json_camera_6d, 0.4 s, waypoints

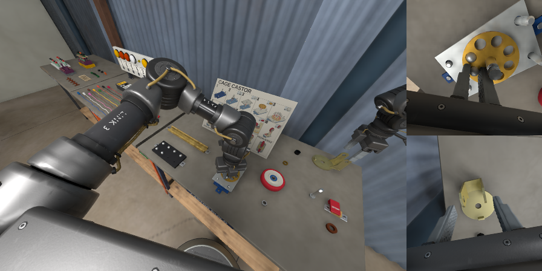R 656 77 603, 0 70 72, -38 67 -64, 60. L 105 177 595, 0 70 72, 99 -8 8, 15. Base. Camera 596, 0 -70 -72
{"right": {"position": [0.656, 0.077, 0.603], "rotation": [0.926, 0.271, -0.265, -0.379, 0.665, -0.644], "gripper": 0.060}, "left": {"position": [0.105, 0.177, 0.595], "rotation": [-0.118, -0.714, 0.690, 0.993, -0.082, 0.084], "gripper": 0.015}, "base": [0.000, 0.000, 0.000]}

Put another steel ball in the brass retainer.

{"right": {"position": [0.656, 0.077, 0.603], "rotation": [0.926, 0.271, -0.265, -0.379, 0.665, -0.644], "gripper": 0.060}, "left": {"position": [0.105, 0.168, 0.587], "rotation": [-0.118, -0.714, 0.690, 0.993, -0.082, 0.084], "gripper": 0.030}, "base": [0.000, 0.000, 0.000]}
